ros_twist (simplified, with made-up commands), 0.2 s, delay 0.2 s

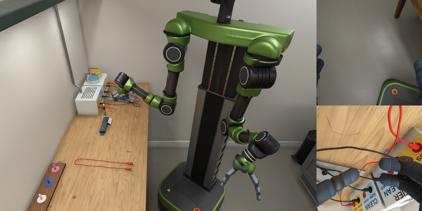R 191 -625 102, 16 -50 -85, 94 -18 28, 24, tips 0 -21 130, 12 20 130, -12 20 130. L 362 360 152, 47 25 -85, 22 -96 -16, 126, tips 0 75 145, 12 -74 147, -12 -74 147. Base. Camera 1005 406 961, -64 -51 -58, -64 77 3

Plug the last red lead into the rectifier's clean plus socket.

right_twist: {linear: {x: 0.119, y: 0.175, z: 0.001}, angular: {x: 0.17, y: -0.97, z: -0.66}}
right_gripper: {position: 0.024}
right_thumb: {thumb_x: 0.000, thumb_y: 0.000, thumb_z: 0.000}
right_index: {index_x: 0.000, index_y: 0.000, index_z: 0.000}
right_middle: {middle_x: 0.000, middle_y: 0.000, middle_z: 0.000}
left_twist: {linear: {x: 0.000, y: 0.000, z: 0.000}, angular: {x: 0.00, y: 0.00, z: 0.00}}
left_gripper: {position: 0.126}
left_thumb: {thumb_x: 0.000, thumb_y: 0.000, thumb_z: 0.000}
left_index: {index_x: 0.000, index_y: 0.000, index_z: 0.000}
left_middle: {middle_x: 0.000, middle_y: 0.000, middle_z: 0.000}
cmd_vel: {linear: {x: 0.000, y: 0.000}, angular: {z: 0.00}}
